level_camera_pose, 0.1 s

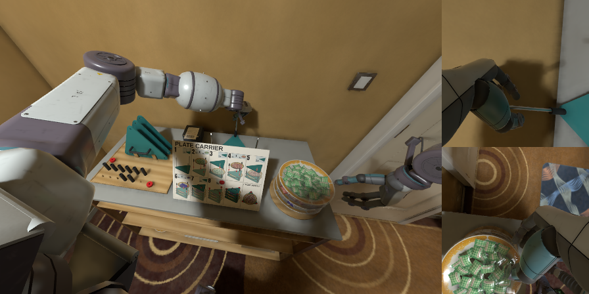R 460 499 268, -58 71 41, 59 71 -40, 48, tips 22 24 153, 30 92 155, 6 93 154. L 105 520 769, -27 84 47, -81 6 -59, 16, tips 21 -33 153, 29 -84 155, 9 -55 83. Base. Head 22 46. Camera 708, 0 72 70, 100 0 0
R615625317442571541559571460048t500500500i500500500m500500500 L526630442473584547419506441016t500500500i500500500m500500500 B500500500 E500500

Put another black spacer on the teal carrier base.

L525618441472584546419506441016
